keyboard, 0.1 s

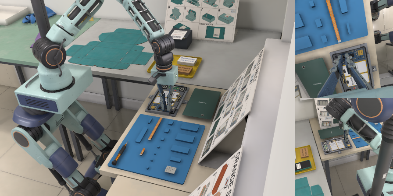R 16 829 1136, 0 100 0, -93 0 36, 10. Base. Camera 1642, -4 57 82, 100 8 0

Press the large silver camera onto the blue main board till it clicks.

> z5
